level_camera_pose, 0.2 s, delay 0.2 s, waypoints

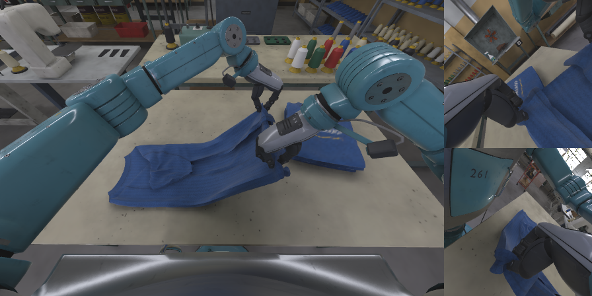R 117 310 179, 9 100 0, -100 9 1, 3, tips 15 27 124, 21 44 123, 4 45 124. L 137 309 377, 11 99 0, -99 11 0, 2, tips 14 -31 125, 21 -48 125, 2 -47 125. Base. Head 0 54. Camera 531, 0 81 58, 100 0 0
R529578295509600500400509501003t500500500i500500500m500500500 L534577344511599500401511500002t500500500i500500500m500500500 B500500500 E500500

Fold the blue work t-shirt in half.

R531574295508600500400508500000t503528491i497484491m501493495 L536573344511599500401511501000t504469488i498520490m503510494
